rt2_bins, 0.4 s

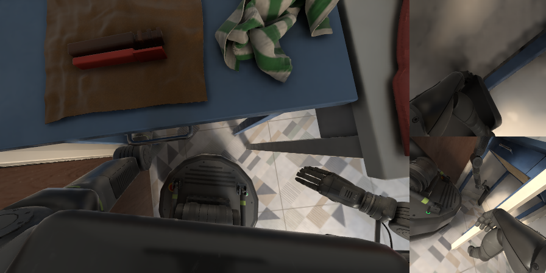R 200 -355 438, 8 19 -98, 38 90 21, 50, tips 15 14 124, 21 79 125, 4 79 125, -13 79 122, -27 82 110. L 651 429 304, 100 -3 -7, -3 -100 0, 96, tips 16 26 116, 21 -117 117, 4 -115 120, -12 -115 117, -29 -110 98. Base. Head 5 55. Camera 303 5 970, 7 5 -100, 7 -100 -5

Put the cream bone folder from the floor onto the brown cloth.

0 128 128 128 128 128 128 122 128 128 128 128 128 128 128 128 128 128 128 128 128 128 128 128 128 124 128 128 128 0 128 128 128 128 128 128 128 128 128 128 128 128 128 128 128 128 128 128 128 128
